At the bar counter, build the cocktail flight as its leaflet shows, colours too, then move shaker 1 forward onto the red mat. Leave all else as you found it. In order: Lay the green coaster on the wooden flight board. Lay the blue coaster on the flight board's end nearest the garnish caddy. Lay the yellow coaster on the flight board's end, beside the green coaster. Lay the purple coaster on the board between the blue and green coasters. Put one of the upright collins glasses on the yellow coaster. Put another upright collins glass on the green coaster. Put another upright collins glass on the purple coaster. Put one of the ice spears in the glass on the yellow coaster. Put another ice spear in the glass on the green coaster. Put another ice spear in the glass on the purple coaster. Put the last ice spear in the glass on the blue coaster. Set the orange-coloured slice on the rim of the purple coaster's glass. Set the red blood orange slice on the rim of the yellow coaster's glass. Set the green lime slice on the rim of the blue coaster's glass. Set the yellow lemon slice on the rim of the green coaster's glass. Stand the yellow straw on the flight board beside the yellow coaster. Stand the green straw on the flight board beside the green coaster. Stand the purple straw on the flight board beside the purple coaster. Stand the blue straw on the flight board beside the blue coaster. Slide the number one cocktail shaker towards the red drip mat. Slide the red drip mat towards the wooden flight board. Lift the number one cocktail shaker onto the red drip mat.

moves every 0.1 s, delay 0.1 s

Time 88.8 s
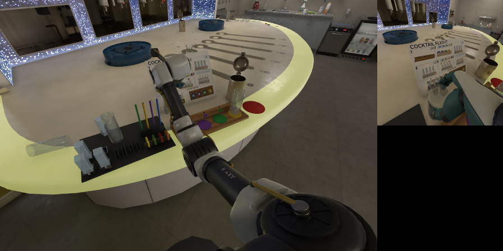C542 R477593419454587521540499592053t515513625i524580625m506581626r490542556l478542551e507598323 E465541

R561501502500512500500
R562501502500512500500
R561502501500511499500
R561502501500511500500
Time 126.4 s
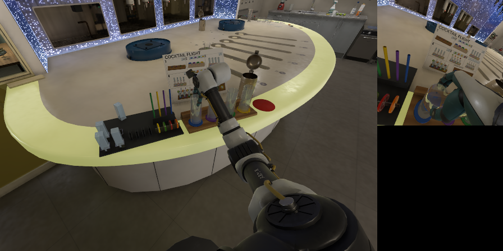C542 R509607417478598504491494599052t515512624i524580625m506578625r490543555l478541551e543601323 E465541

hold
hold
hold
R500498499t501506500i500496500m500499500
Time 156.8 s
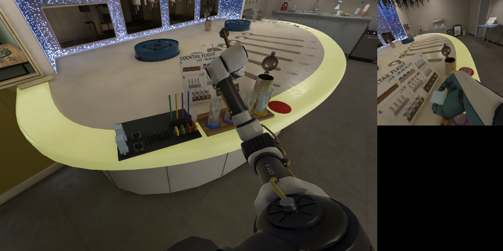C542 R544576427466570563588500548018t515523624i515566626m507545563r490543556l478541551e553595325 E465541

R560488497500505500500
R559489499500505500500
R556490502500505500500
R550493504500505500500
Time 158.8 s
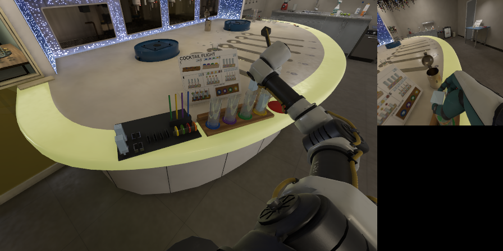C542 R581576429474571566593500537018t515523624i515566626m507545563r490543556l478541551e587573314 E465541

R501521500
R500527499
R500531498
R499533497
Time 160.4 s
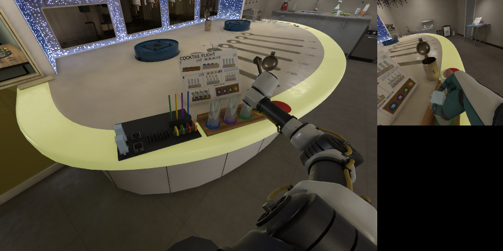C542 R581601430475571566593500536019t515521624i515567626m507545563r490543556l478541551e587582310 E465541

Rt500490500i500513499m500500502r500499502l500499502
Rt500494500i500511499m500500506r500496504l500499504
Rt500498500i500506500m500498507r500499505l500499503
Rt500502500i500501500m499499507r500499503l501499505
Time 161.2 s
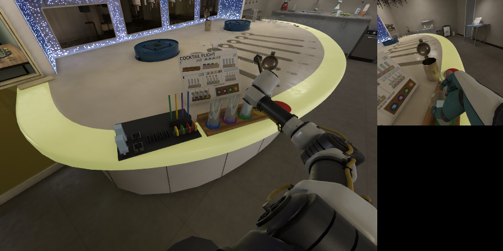C542 R581599430475571566593500536030t515516624i515578625m506544573r490541563l479539559e587582310 E465541

R471491498500496500500r500500502
R457493496500495500500i500499500m500500501r500499501
R447494493500493500500r500499501
R442495490500491500500
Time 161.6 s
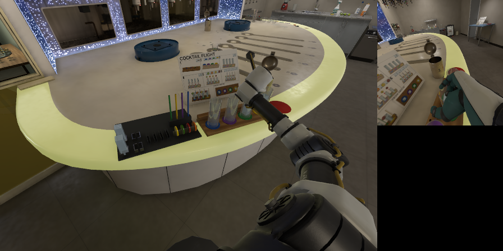C542 R569596429471571564591500541030t515516624i515578625m506544574r490540566l478539559e582586312 E465541

R442497487500489500500
R442497485501488500500
R444498482500487500500
R444499480500485500500
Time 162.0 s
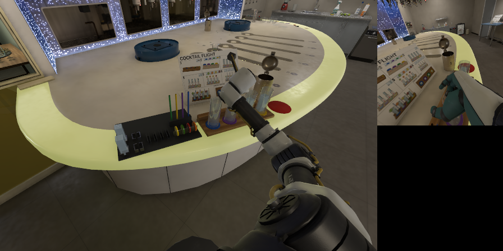C542 R546595424462570560584500554030t515516624i515578625m506544574r490540566l479539559e573596314 E465541

R445500478500484500500
R445501476500483501500
R446501475500483501500
R446501473500482500500
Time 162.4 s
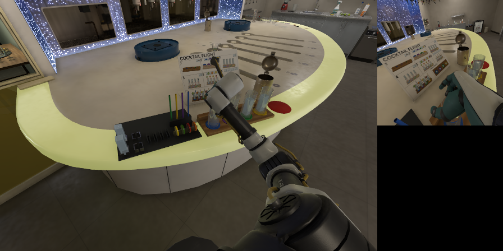C542 R524596416450570550571500571030t515516624i515578625m506544574r490540566l479539559e566603313 E465541

R448501472500482500500
R448502471500481500500
R448503471500480500500
R448503470500480500500
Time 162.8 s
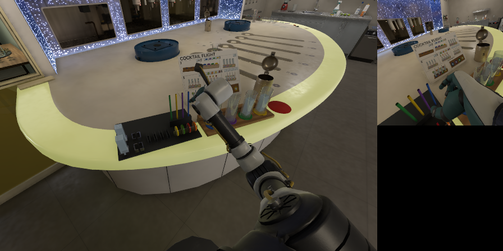C542 R503597405439571536551500586030t515516624i515578625m506544574r490540566l479539559e557611311 E465541

R449503470500480500500
R449503470500479500500
R449503470500479500500
R449504470499479501500
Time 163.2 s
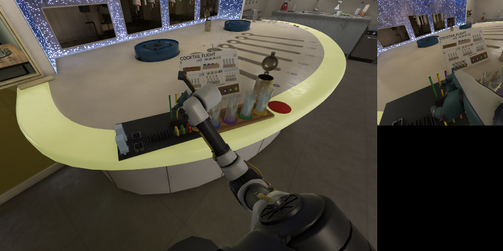C542 R483599393432571518526499597030t515516624i515578625m506544574r490540566l479539559e544618308 E465541

R449504470499480501500
R449505471500480500500
R447505472500479500500
R446507473500479500500
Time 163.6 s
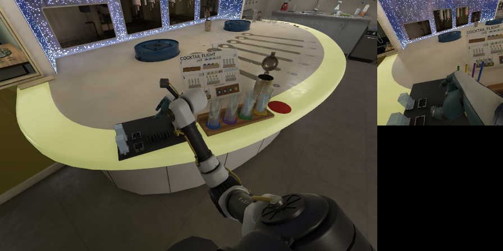C542 R463601381429571499498500600030t515516624i515578625m506544574r490540566l479539559e528622304 E465541

R448509476500480500500
R450512479500482500500
R458513484500485500500
R469515488500491500500
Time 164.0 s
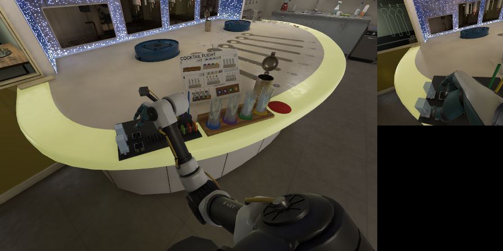C542 R443606372432571480472500596030t515516624i515578625m506544574r490540566l479539559e511622300 E465541

R483512492500496500500
hold
R499500498
R500498499
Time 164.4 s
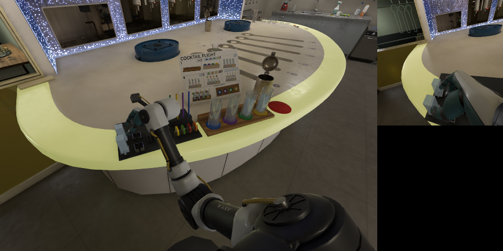C542 R437610369434571476466501594030t515516624i515578625m506544574r490540566l479539559e505621297 E465541

hold
hold
hold
R494505496
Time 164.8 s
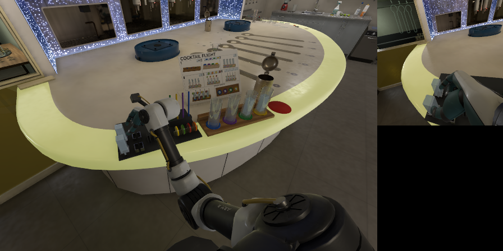C542 R436610370434571476466501594030t515516624i515578625m506544574r490540566l479539559e505621297 E465541

R489512494501501500500
R483519491501502500500
R480520491501503500500
R482518491
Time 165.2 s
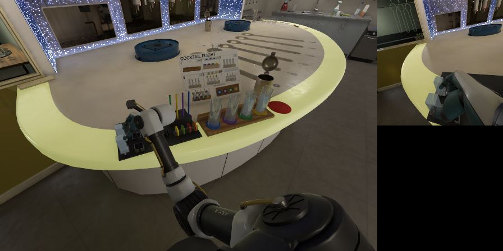C542 R432616368433571477468500595030t515516624i515578625m506544574r490540566l479539559e502622293 E465541

R486514493
R492506496
hold
hold
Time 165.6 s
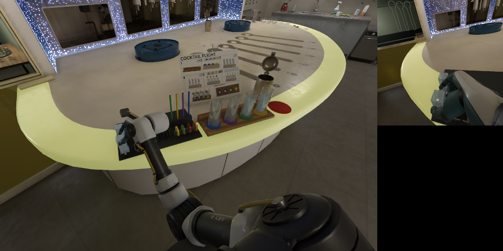C542 R427621366433571478469500595030t515516624i515578625m506544574r490540566l479539559e498623287 E465541

hold
hold
Rt500512500i500488500
hold
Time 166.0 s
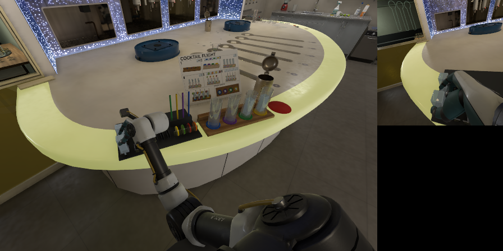C542 R427621366433571479469500595029t515516624i515577625m506544574r490540566l479539559e497623287 E465541

Rt500512500i500487500
Rt500500499i500498500
Rt500503498i501494498m500500499r500500499l500500499
Rt501508498i502490497m500500497r500500497l501500497
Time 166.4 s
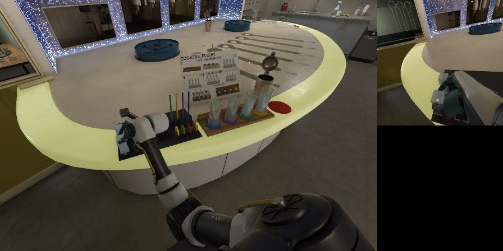C542 R427621366433571479469500595018t515524625i515569626m506544574r490540566l479539559e497623287 E465541

hold
Rt501510498i501492498m500500497r500500497l501501497
Rm500500497r500500497
Rm500500497r500500497l500500498
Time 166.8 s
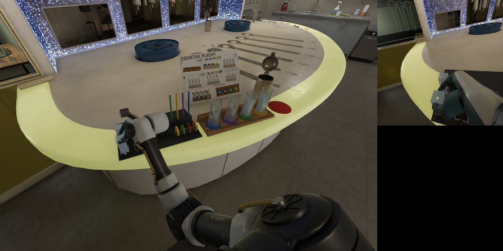C542 R427621366433571478469500595017t515524624i515568625m506544571r490540562l479540556e497623287 E465541

Rt501508498m500500497r500500497l500500498
R500497499
R500487499m500500497r500501497l500501498
R501477499
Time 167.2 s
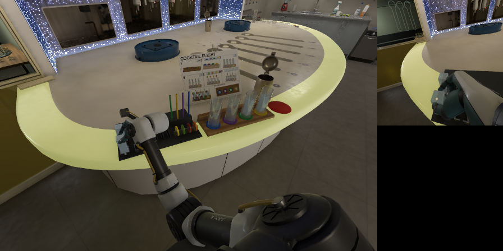C542 R427621366433571478469500595017t515524624i515568625m506544567r490540559l479540553e497623287 E465541

R502474499m500500497l500501498
R506478500500502500500r499501499
R517477505500505500500
R528472510500508500500m500501499r500501499l500501499
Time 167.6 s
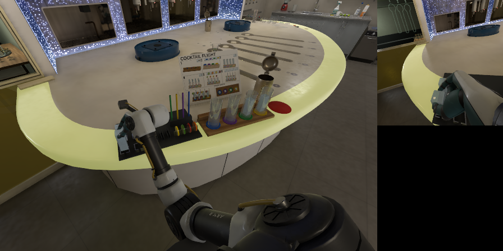C542 R429612367432571480471500596017t515524624i515568625m506544564r490541557l478541551e496621290 E465541

R539470516500511500500
R545468519500513500500
R549469521500515500500r499502500
R548470521500517500500
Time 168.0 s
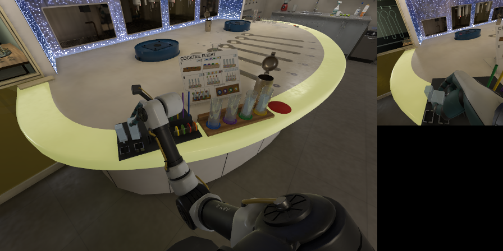C542 R444601374430571491486500599017t515524624i515568625m506545563r490542556l478542551e503621296 E465541

R548472522500518500500
R549473523501519500500
R550475523501520500500
R550477523500520500500
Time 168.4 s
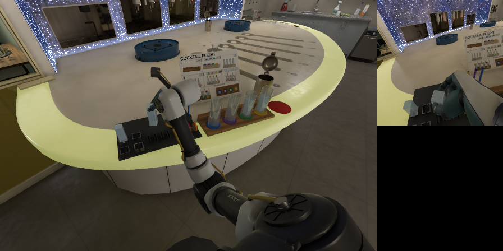C542 R464591384430570508511499599017t515524624i515568625m506545563r489543556l478542551e516619306 E465541

R550478523500521500500
R551480523500521499500
R551482523500522499500
R551483523500522499500
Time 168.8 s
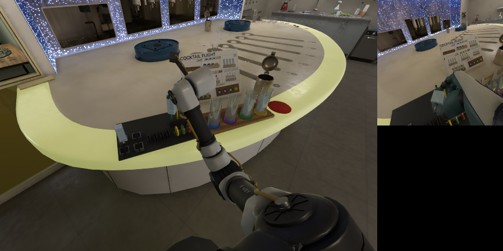C542 R484583394435571528539500592017t515524624i515568625m506545563r489543556l478542551e529614313 E465541

R551484522500521500500
R553485522500521500500
R554486521500521500500
R555487521501521499500
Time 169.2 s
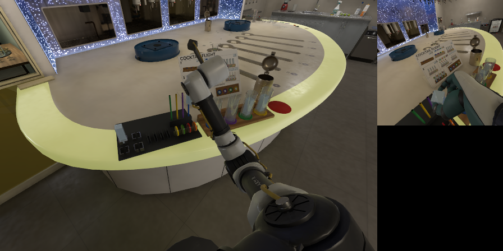C542 R505578404445571545563500577017t515524624i515568625m506545563r489543556l478542551e541608319 E465541

R554489519501519499500
R555490519500519500500
R556491517500518500500
R556491516500517500500
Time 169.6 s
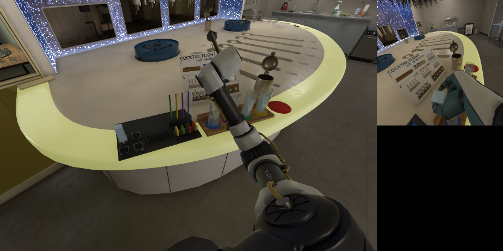C542 R527575413459571557581500558017t515524624i515568625m506545563r489543556l478542551e553601321 E465541

R556493514500515499500
R553494511500513499500
R545496507501510500500
R533498504501507500500
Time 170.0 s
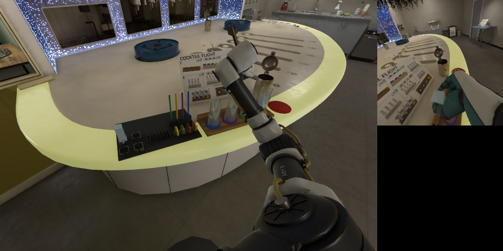C542 R550573419471571564591500541017t515524624i515568625m506545563r489543556l478542551e565592321 E465541

R518504501
R506509500
R499508499
hold
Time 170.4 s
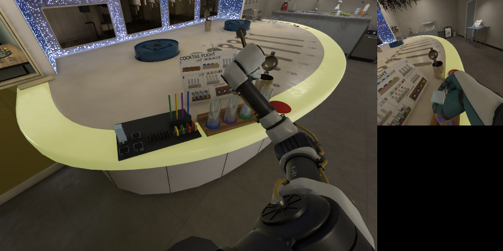C542 R557576420474571566593500537017t515524624i515568625m506545563r489543556l478542551e574588318 E465541

Rt502509499
hold
R500498498500501500500
hold
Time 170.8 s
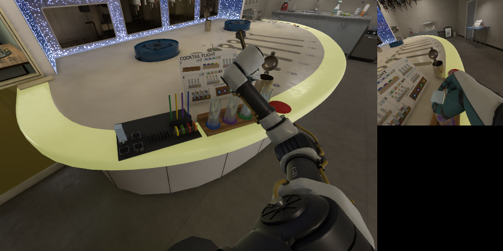C542 R556576420474571566593499537017t516524624i515568625m506545563r489543556l478542551e574588318 E465541

hold
R499497499
hold
hold
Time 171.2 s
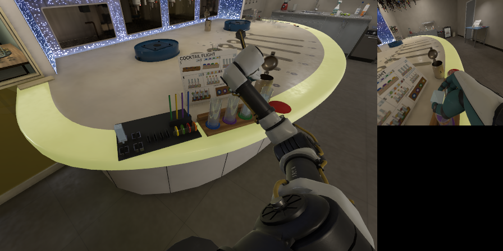C542 R556576420475571566593500536017t516524624i515568625m506545563r489543556l478542551e574589318 E465541

R500504500
R500511501
R501520501
R500526499
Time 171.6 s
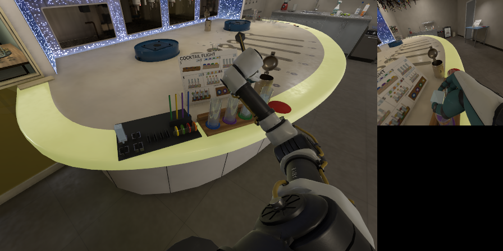C542 R557579420475571566593500536017t516524625i515568625m506545563r489543556l478542551e574589317 E465541

R500530498
R499533498
R499531499
R499529499
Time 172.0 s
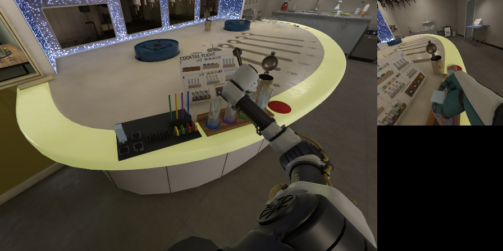C542 R557592420475571566593499536017t516524625i515568625m506545563r489543556l478542551e578592313 E465541

R499521499
R499515498
R499507498
hold
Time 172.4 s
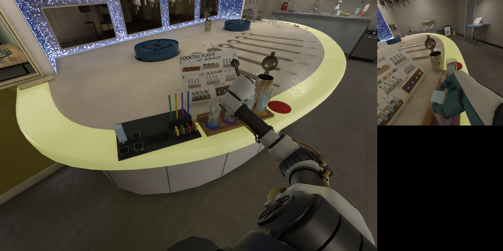C542 R557601420475571566593500536017t516524625i515568625m506545563r489543556l478542551e578596310 E465541

hold
hold
Rt500504499i501496499
Rt499500500i500499500
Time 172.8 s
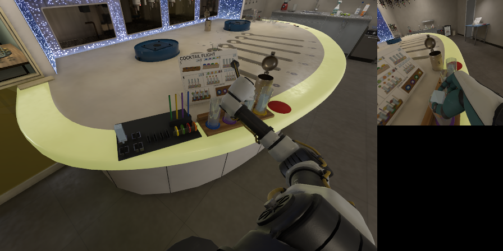C542 R557601420475571566593500536017t516524625i515568625m506545563r489543556l478542551e578596310 E465541

Rt500498500i500502500
Rt501496500i500504500
Rt501492500i500509500m500499503r500499502l500499501
Rt500493500m500500506r500498506l501497503
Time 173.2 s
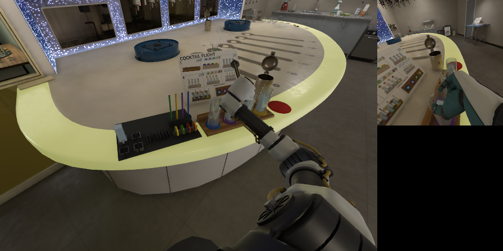C542 R557601420475571566593499536022t516521625i515571625m506545563r489543556l478542551e578596310 E465541

Rt499496500m500499507r500499504l500499504
Ri500501500m500500506r501497504l500499503
Rm500500505r500499504l501499505
Rm500500503r500498503
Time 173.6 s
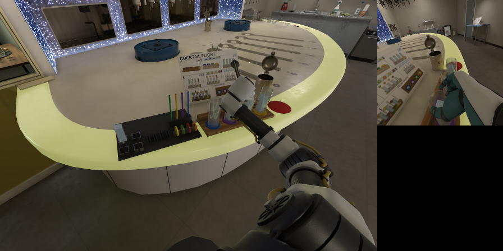C542 R557601420475571566593500536030t515515625i515578625m506544572r490540562l478540555e578596310 E465541

R499495499r500500502l501500504
R499488500m500500501r500500502
R495483500500498499500
R488484501499495498500
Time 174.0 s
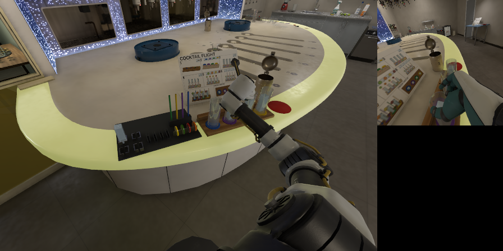C542 R557599421475571566593499536030t515515625i515578625m506544574r490540566l479539560e578595311 E465541

R474486501498490497500
R459486500498487496500
R447486497498484495500
R442488494498483494500
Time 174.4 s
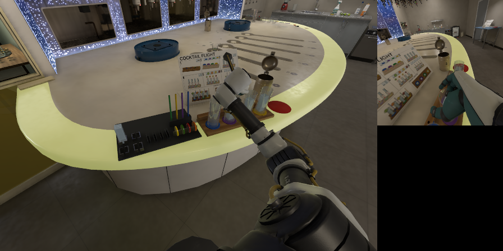C542 R545594421469573560587497549030t515515625i515578625m506544574r490540566l479539560e570598314 E465541

R441490490498482494500
R442493487498482494500
R442494484498481494500
R443496482498482493500
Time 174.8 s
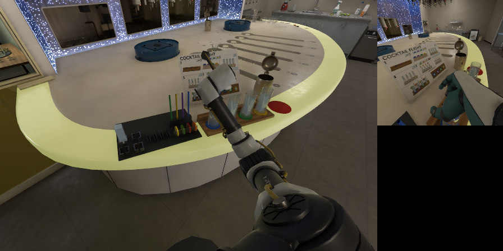C542 R522591417462578549572492569030t515515625i515578625m506544574r490540566l479539560e552605318 E465541

R442497480498481494500
R444500479497481494500
R445500479497480494500
R445501478497480493500
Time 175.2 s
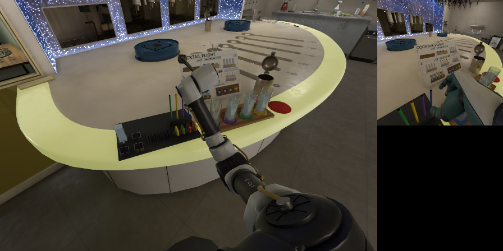C542 R500591409458583536551489585030t515515625i515578625m506544574r490540566l479539560e534610318 E465541

R444502477497480493500
R443503477497480493500
R444503477498481494500
R443504477498480494500
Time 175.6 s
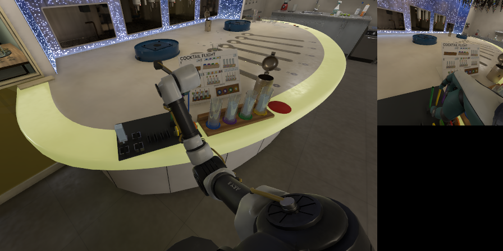C542 R478593401459589521525489596030t515515625i515578625m506544574r490540566l479539560e515611315 E465541

R444505478497480494500
R444505479497481493500
R442505480497481494500
R442506482498481494500
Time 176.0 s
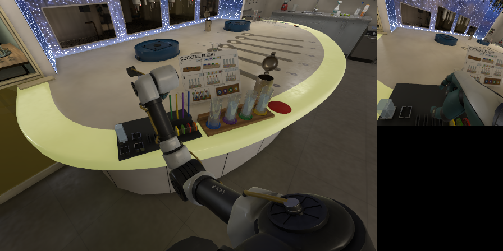C542 R456596392463593507498492600030t515515625i515578625m506544574r490540566l479539560e498608310 E465541

R442506484498481494500
R441507486498481494500
R447508489497482494500
R456510493498484495500
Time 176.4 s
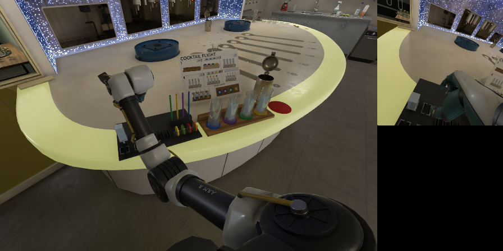C542 R434599387471596495472497596030t515515625i515578625m506544574r490540566l479539560e485601307 E465541

R470512496499488496500
R484515497
R493512497500497500500
R498506498
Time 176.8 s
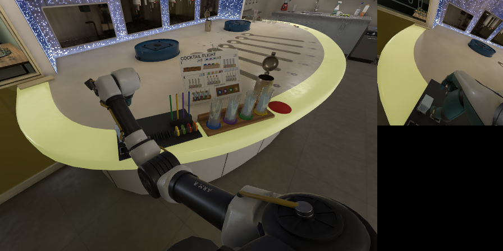C542 R423605385477597489459500591030t515515625i515578625m506544574r490540566l479539560e480595306 E465541

R500500498500500500500
hold
hold
hold
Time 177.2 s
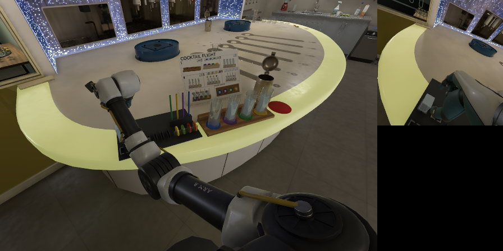C542 R423606385477597489458500591030t515515625i515578625m506544574r490540566l479539560e480596306 E465541

R498507498
R496516496500501500500
R494526494500502500500
R493528494
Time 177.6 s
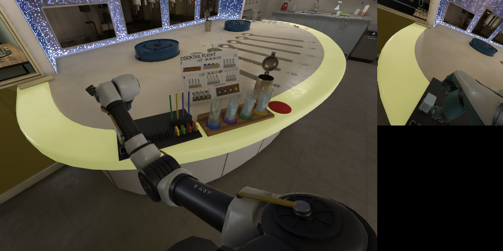C542 R422610384477597489459501591030t515515625i515578625m506544574r490540566l479539560e480597305 E465541

R493526494
R495519496
R497510497
hold
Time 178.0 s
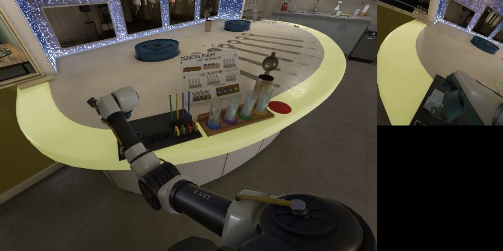C542 R420620383477597489460501592030t515515625i515578625m506544574r490540566l479539560e480601302 E465541

R500498498
hold
hold
Rt500512500i500488500
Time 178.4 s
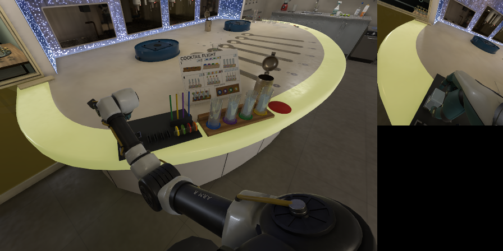C542 R420621383477597489460500592030t515515625i515578625m506544574r490540566l479539560e480601301 E465541

hold
Rt500512500i500487500
Rt500500499i500498499
Rt500504498i501494498m500500499r500500499l500500499
